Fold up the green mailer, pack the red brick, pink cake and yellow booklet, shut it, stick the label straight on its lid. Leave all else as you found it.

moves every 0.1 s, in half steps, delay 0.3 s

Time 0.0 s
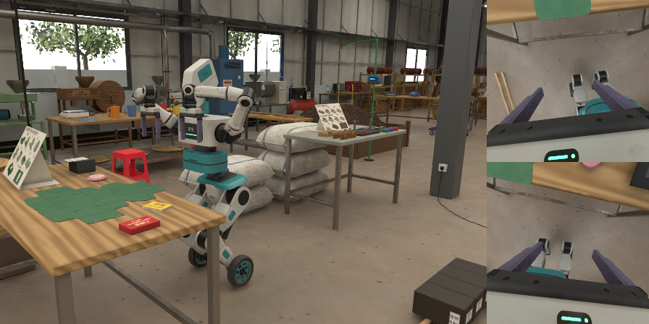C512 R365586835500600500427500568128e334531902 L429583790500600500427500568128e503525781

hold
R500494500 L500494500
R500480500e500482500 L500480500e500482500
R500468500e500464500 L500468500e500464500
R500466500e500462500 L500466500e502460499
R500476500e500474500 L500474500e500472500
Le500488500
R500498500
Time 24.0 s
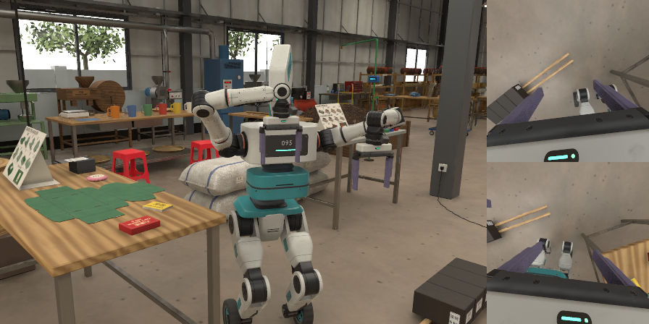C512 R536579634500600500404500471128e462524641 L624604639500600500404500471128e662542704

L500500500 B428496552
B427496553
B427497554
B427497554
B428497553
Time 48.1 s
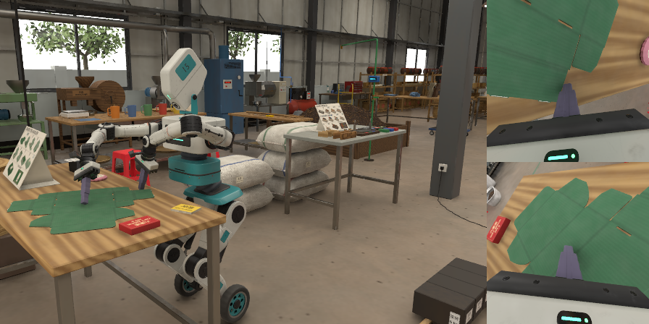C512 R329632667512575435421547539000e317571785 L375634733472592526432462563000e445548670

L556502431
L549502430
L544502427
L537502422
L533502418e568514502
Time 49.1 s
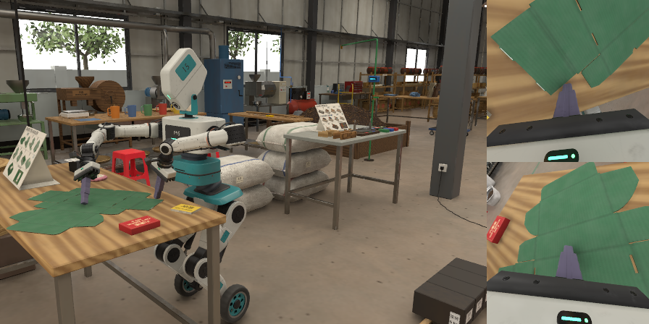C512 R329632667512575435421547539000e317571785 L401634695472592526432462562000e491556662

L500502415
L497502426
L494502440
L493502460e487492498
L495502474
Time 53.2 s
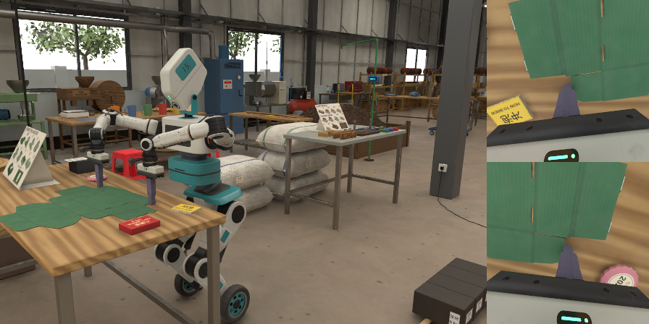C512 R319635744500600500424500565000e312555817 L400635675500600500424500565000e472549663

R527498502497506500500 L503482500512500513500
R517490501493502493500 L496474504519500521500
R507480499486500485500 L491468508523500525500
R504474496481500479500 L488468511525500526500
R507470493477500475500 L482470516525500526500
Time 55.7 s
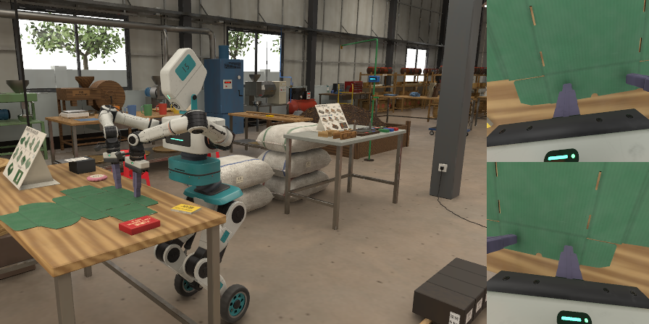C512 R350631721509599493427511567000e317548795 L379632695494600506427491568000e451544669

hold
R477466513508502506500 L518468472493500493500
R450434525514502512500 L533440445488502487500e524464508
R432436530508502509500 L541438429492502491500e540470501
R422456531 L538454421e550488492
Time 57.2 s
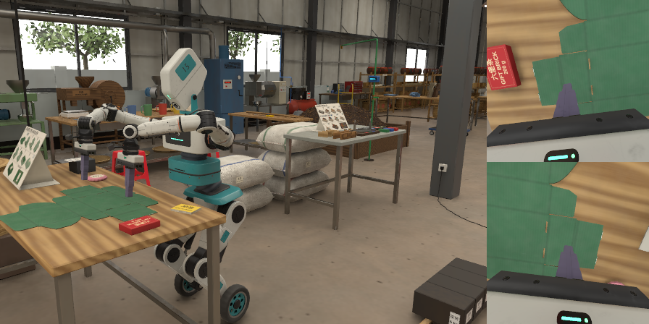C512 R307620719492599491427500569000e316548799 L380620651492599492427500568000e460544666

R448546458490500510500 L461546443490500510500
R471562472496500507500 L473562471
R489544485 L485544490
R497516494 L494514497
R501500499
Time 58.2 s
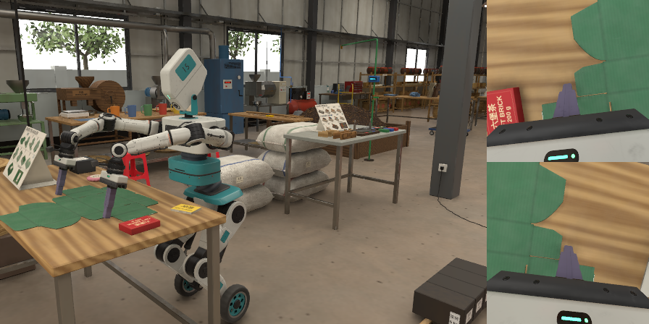C512 R285633703481596480427500569000e317559788 L366633627481596481427500569000e448556666

R509508495 L491508508
R510506490 L488506511
R510502490 L490502512
R506500495 L493502510
R503498497497500497500 L496500504
R504490496492500491500 L494492505508500509500
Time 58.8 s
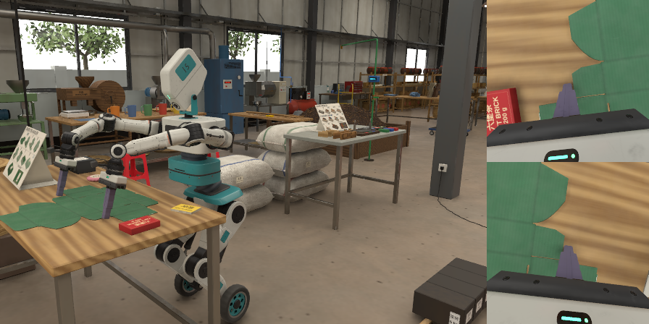C512 R286634702481596480427500569000e318559787 L365634628481596480427500568000e447556667

R504482496485500484500 L494482505516500515500
R509472492480498478500 L493472510522502521500
R512466489475500474500 L490466512526502525500
R518466484474500469500 L482466516529500528500
R523470478474498469500 L478468520529500528500
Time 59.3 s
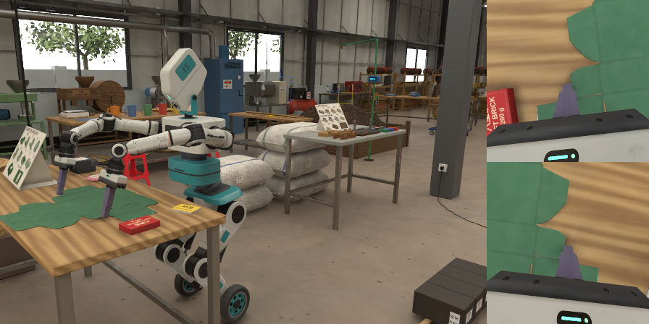C512 R287632702487596476428507569000e316559790 L364633629477596485427493568000e449557666

R529478473476498471500 L471476527530502527500
R537484466477498469500 L463486534529504525500
R540494463481496474500e500520497 L463494534523502519500
R537494466486498483500 L466492531516500515500
R535494467492500491500 L468490530510500507500
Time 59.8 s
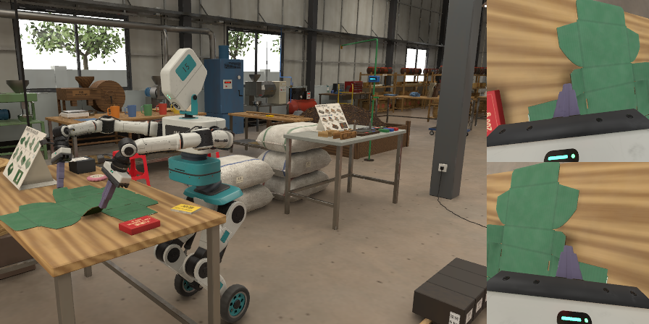C512 R290624699508590456433537564000e313564797 L361624632456590506432463563000e457562662

R529496470499500499500 L471494527501500501500
R528496471504500507500 L469496529493500496500
R529500473511502515500 L471502527485498490500
R529510473518502522500 L471510530478498482500e457460521
R528516474520502528500 L474518527475498476500
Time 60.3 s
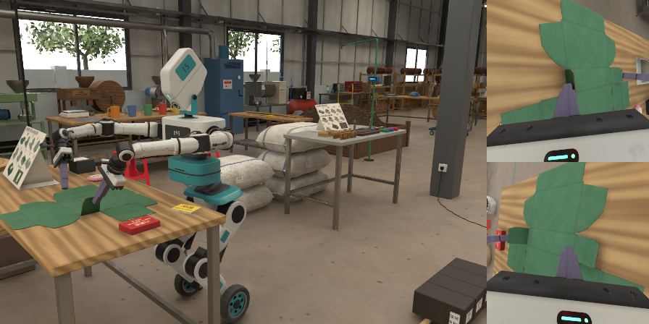C512 R300622689524581446439555557000e314567794 L351622642445581520439445557000e454565663

R525522477522502529500 L475522523475500476500
R521526478523500528500 L478526520473500476500
R519532479523500528500 L479532519473500476500
R516534485522500526500 L482536516475498476500
R507520490514500517500 L490524510484498485500
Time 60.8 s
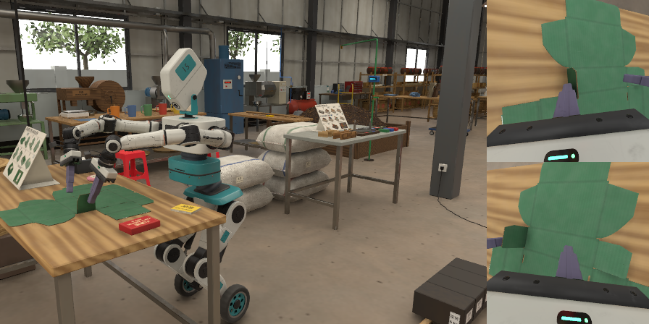C512 R308625682505592460431532565000e320560782 L343625649460592503431468565000e441557669

hold
R500500500
hold
hold
hold
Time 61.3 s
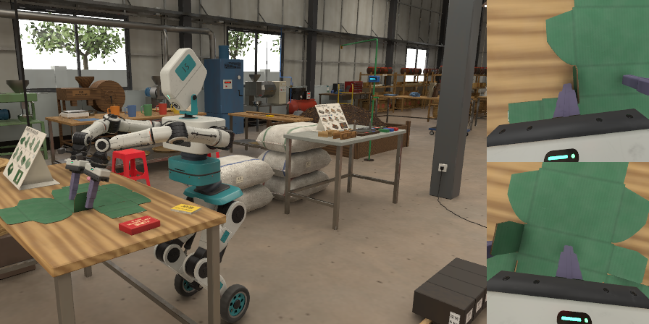C512 R311631678487596474427509568000e329558770 L339632652475596486427491568000e429556678

hold
hold
hold
hold
hold
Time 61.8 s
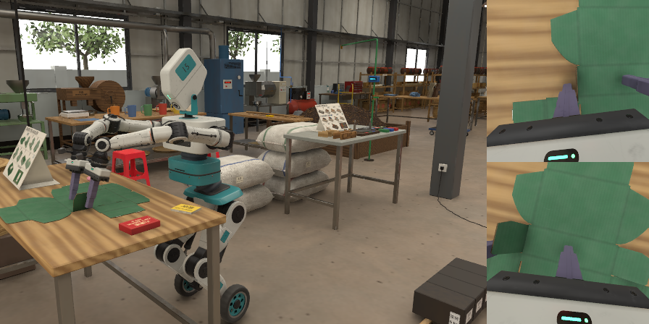C512 R311631678488596474427509568000e329558770 L339631652475596486427491568000e429556677

hold
R500458500 L500454500
R500416500 L500408500
R500400503 L504390502
R500410508e513454505 L513404505501502499500
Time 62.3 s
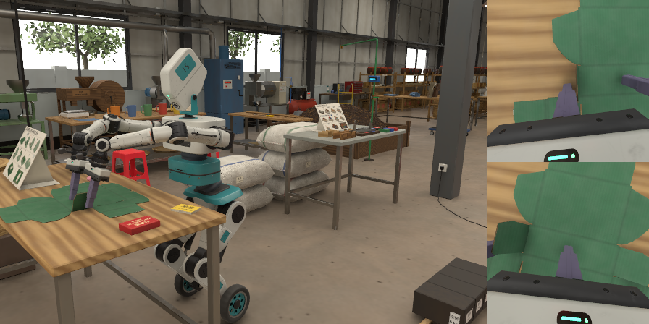C512 R312631678488596474427509568000e329558770 L339631652475596486427491568000e429556677

R499428525503502497500 L538428514507504496500
R495446548503502494500 L567454525512508495500
R493470572502502493500 L588474530516510493500
R491488590503502492500 L599486536517510492500e588476465
R491494599505504490500 L605488539520510492500e592480469
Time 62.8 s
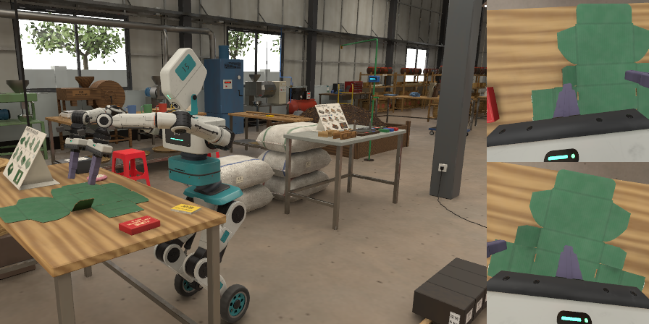C512 R311607682489596475428509569000e330547772 L345606655476596490429490569000e433545678

R491496599505504490500 L599490536519510491500
R491496599505502490500 L563496523512506495500
R491496599505502490500 L522502509
R489496600505504490500
R491496599505504490500
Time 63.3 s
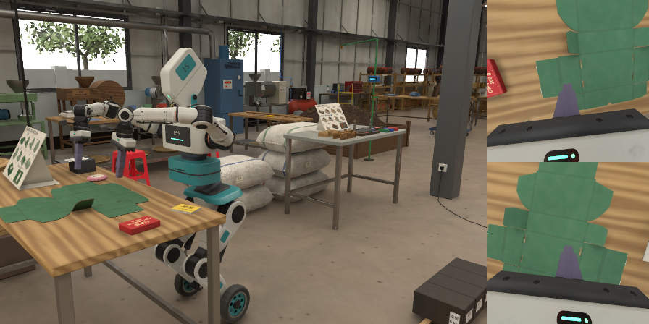C512 R309603705494597477430513571000e320542795 L369601663481598505434483573000e457539670

R491496599506502489500e494508582 L500500500
R492496592505502490500e499508575
R495498556503502494500
hold
R499500501
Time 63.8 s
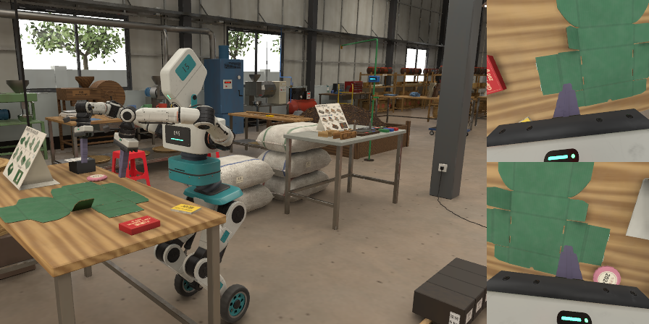C512 R306602734503598480434517573000e315544819 L372602664482598507435482574000e459539669

R500500500501500499500
hold
R503502492500500497500 L499500501
R526510457493500490500 L491500505501502499500
R551520423485498481500 L486500508
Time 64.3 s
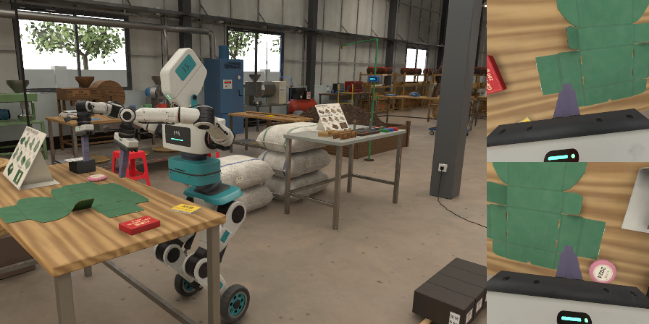C512 R306601739505598481435518574000e315546826 L372602664482598507435482574000e459539669

R561524407482498475500 L488502505500502500500
R563524406481498474500e495518450
R561526407480498475500
R554534414481500477500
R539558431488500484500
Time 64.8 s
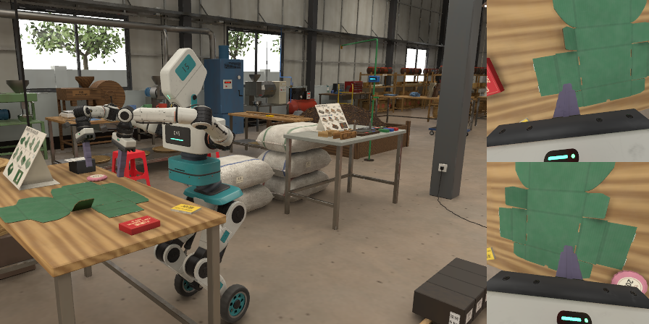C512 R315605725518595473437532571000e314548817 L370602666482598508435482574000e457539669

R526580449
R518588461
R511586471e501530472
R506572483
R502552493
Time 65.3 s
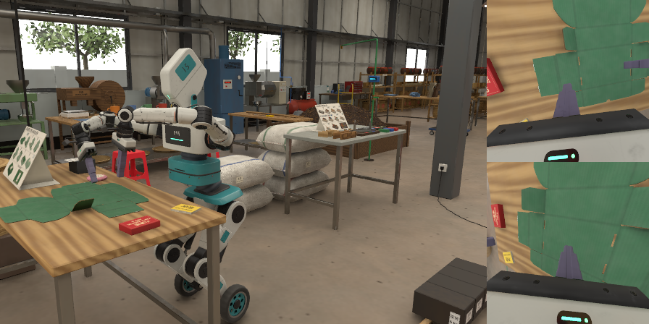C512 R328621703533587463443550566000e313557804 L370602666482598508436482574000e457539669

R499528499
hold
hold
hold
hold
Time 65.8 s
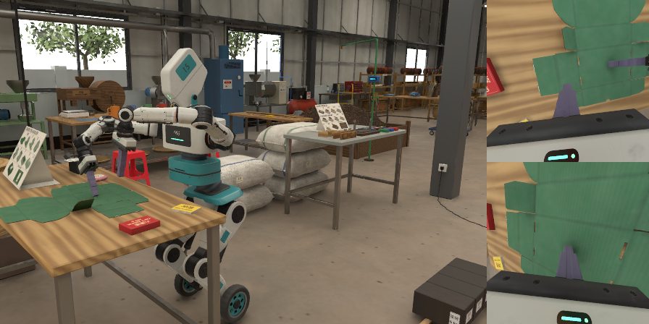C512 R330634700533586462443551565000e313563800 L370601666482598508436482575000e457539669

hold
hold
L497502497
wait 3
R510514490
R522514477
R532514470
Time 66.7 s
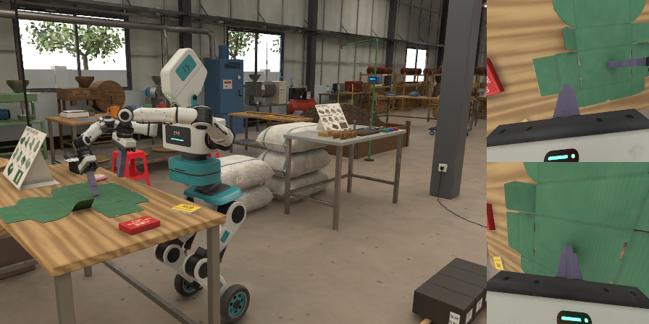C512 R330634700533586462443551565000e313564800 L370602666482598508436482574000e456540669

R534514469
R534514471
R532516470
R534516471
R532514473
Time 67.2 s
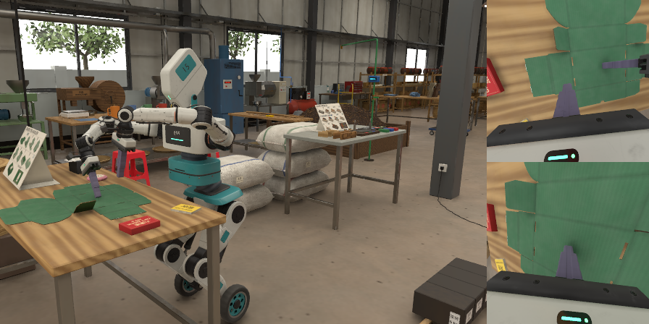C512 R335633694532587462443550565000e314563794 L370602666482598508436482574000e456540669

R522514482
hold
hold
R506514500
hold
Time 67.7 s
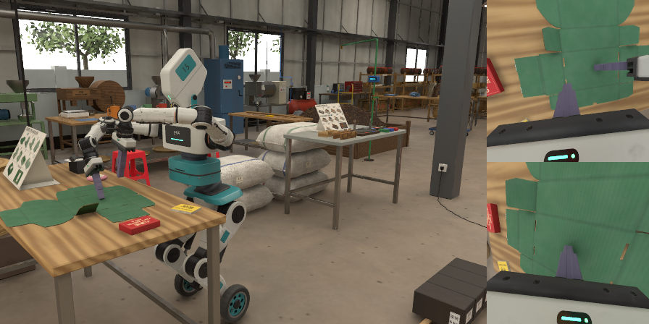C512 R341634688532587462443550565000e317563788 L370602666482598508436482574000e456540669

hold
L543510499496502493500
L585518500493504484500
L600518499494504481500
L595522499492504480500e552488498
L581536496493504484500
L563552491495504488500
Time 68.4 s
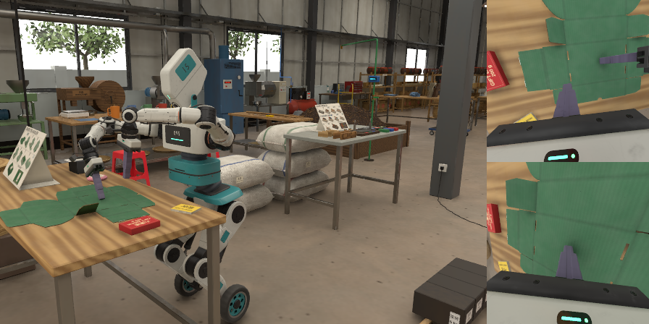C512 R341634688532586462443550565000e317563788 L379604666487599505436488576000e462539668

L540572484499502493500
L523586481
L518592478e506532486
L515588481
L503564494
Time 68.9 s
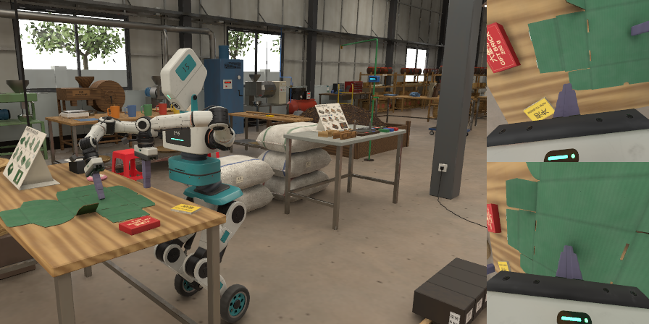C512 R341634688532586461443550565000e317563788 L398613665499600500438500578000e474541666

L493538507
L488516511
L491506511
L491502511
L490502510
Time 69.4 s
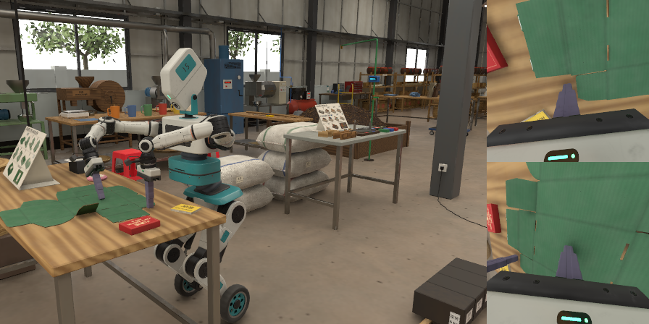C512 R341634688533586462443550565000e317563788 L401635662500600500438500578000e474549663

hold
L497500503
L496492504508500506500
L496482504518500513500
L493474507523500519500
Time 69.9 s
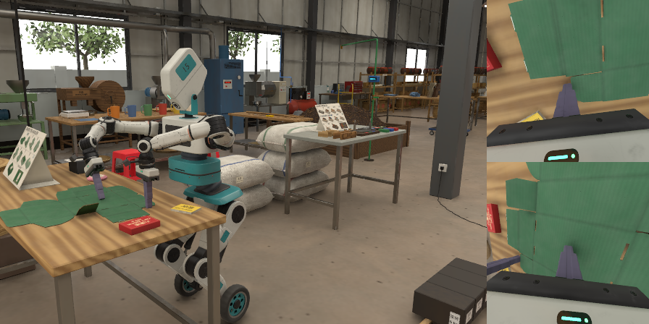C512 R341634688532586462443550565000e317563788 L399635664500600500437500578000e471548663

L490468510526500522500
L485466516530500524500
L481468521530500524500
L475476529530500524500
L468484536529500525500e520522498
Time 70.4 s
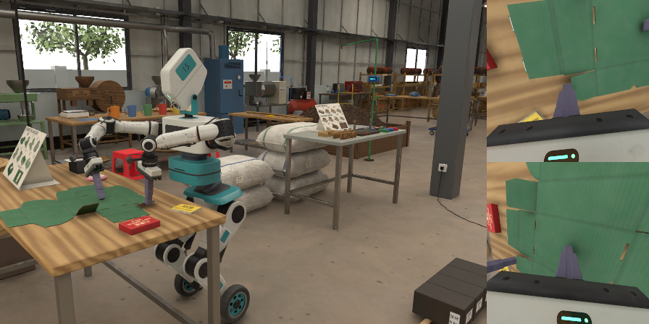C512 R341634688532586462443550565000e317563788 L399630665488598515438481576000e480552662

L463492540525500521500
L460500542518500513500
L462508544511500509500
L465514541504500502500
L471500533493500496500
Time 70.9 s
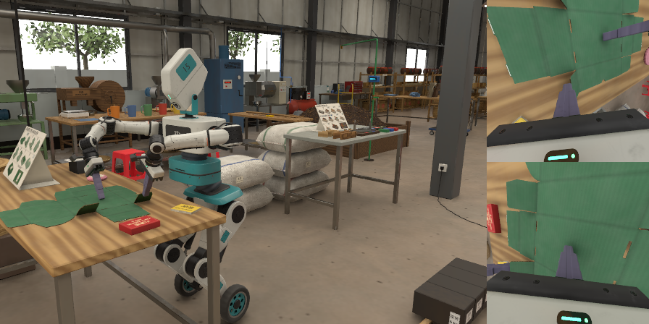C512 R341633688532586461443550565000e317563788 L394622671469587538446451568000e487557662

L472502532485498490500
L475510532479500484500e440454509
L478516529475500479500e429450514
L478522526474500478500
L479528525474500478500
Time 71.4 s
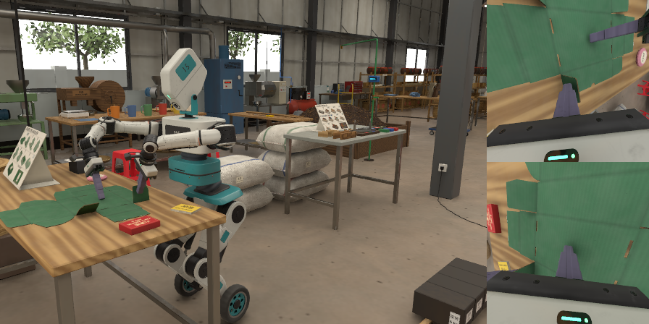C512 R341634688532586461443550565000e317563788 L385623682470588537445452568000e480556661

L482534519472500479500
L484536515474500481500
L491522508486500488500
L497508503
hold
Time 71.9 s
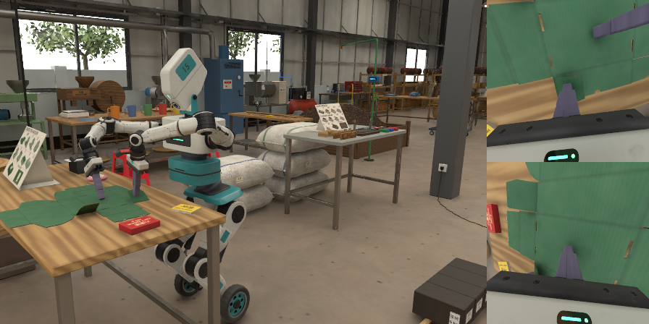C512 R341634688532586461443550565000e317563788 L379630689489599513438483577000e458544667

hold
L499502499500500500500
hold
L502494496499500499500
R506510500 L512462478492496494500
R506508500 L526432457488494490500e515456516
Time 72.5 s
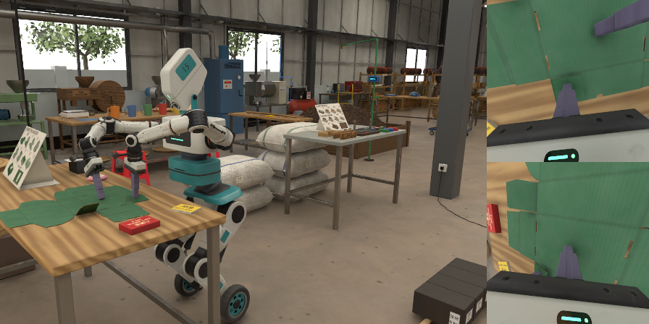C512 R341634688532586461443550565000e317563788 L378632690494600507437491577000e452543669

R506506500 L531430433492494491500
L529446416497498497500
L515466407499498501500
L496482405496498504500
L472500406490496507500
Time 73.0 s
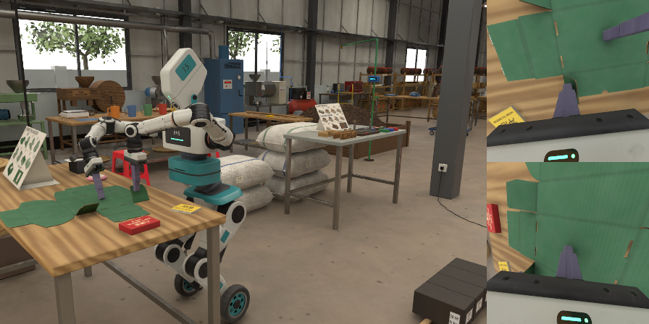C512 R341633688532586462443550565000e317563787 L382621681500600500434500576000e455537671

L454512404487494509500e472516499
L444518402487492512500e463518501
L441520402487492512500
L440520403485492514500
L441524407485492514500
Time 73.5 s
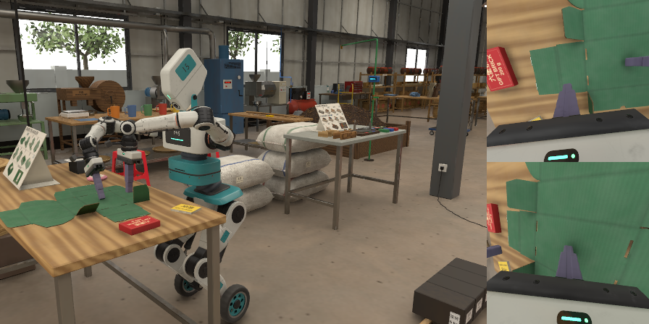C512 R341633688533586462443550565000e317563787 L379617655495600495432500573000e457541669

L452538422488494511500
L465554442491496508500
L480562470493498507500
L493560493
L499538501499500501500
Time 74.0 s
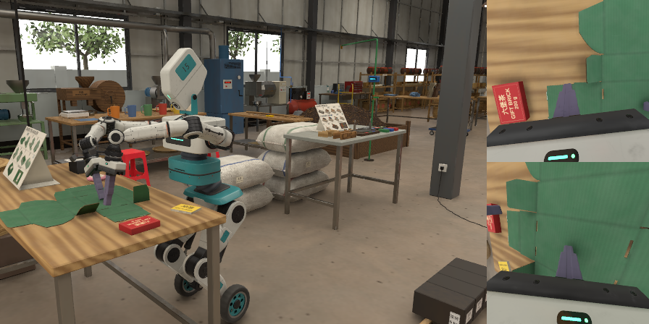C512 R341633688533586462443550565000e317563787 L366622632486598484427500569000e444551669

L500514500
hold
hold
L507504504
L517504509
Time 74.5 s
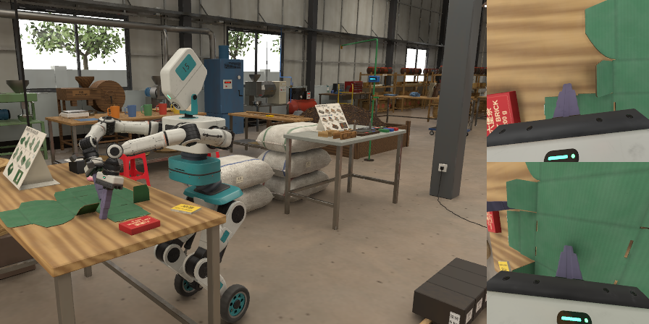C512 R341633688533586462443550565000e317563787 L363634627483597481426500568000e443557669

R506508500 L526504511
R508508500 L532504511e531482493
R510508502 L535504511
R508508500 L535504514
R508508500 L531504512
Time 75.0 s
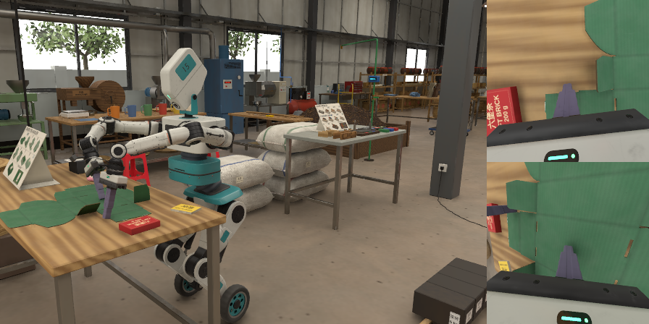C512 R342633688533586462443550565000e317563787 L366634628482596480426500568000e447555667

R506508500 L524504511
L513504505
L501500499503500500500
R500510500 L478484488510500507500
R500512500e501496499 L457466480521500516500
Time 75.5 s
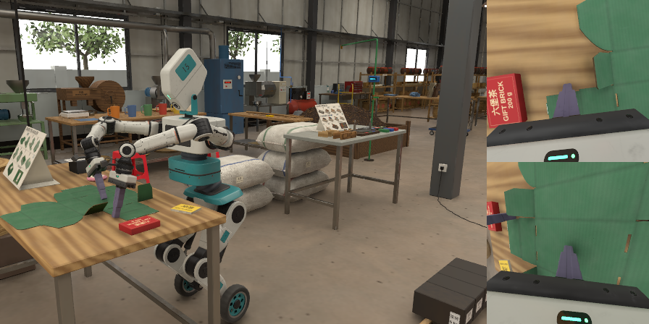C512 R344633688533586462443550565000e317563787 L374634631482596480426500568000e456551665

L452462495530500527500
L461470514533500532500
R500512500 L481482512520500522500
hold
hold
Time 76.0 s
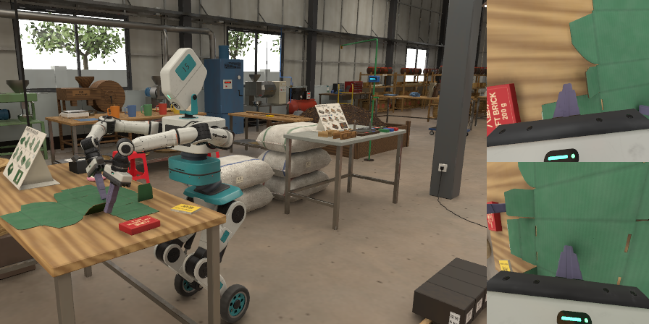C512 R344634688533586462443551565000e317562787 L366628630468595498428477566000e454555664

L499502499
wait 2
L493502507
L487502515503502500500
L485502516
L487502515501502499500
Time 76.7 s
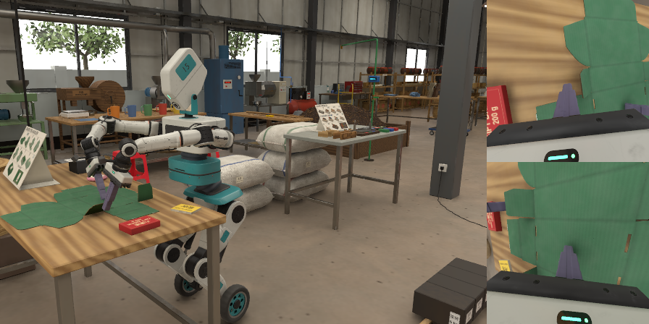C512 R344634688533586462443550565000e317562787 L365626631461592503430469564000e457558663

L493502510
L496500504503500500500
L488492511518500513500
L477482522530502527500
L471484524526502525500
